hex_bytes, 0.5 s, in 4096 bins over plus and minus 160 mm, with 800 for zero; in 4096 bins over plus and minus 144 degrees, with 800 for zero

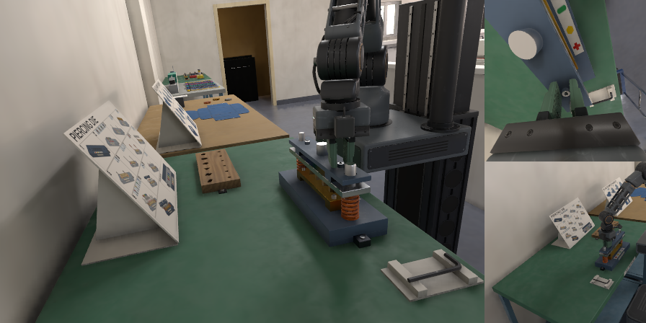R 170 228 579, 0 100 0, 100 0 -10, 17. Base. Camera 371, -4 34 94, 99 11 0

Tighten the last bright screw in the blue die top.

7DF7C28037FE802498D05800800800
